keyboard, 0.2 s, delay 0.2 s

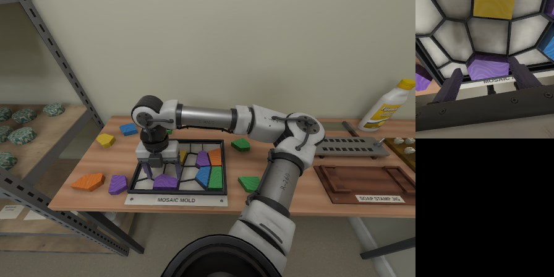R -140 454 289, 0 99 -14, 100 0 2, 82. Base. Camera 503, 0 71 71, 100 0 0

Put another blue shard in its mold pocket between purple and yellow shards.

> a28 r6 w34 i1 q4 x12
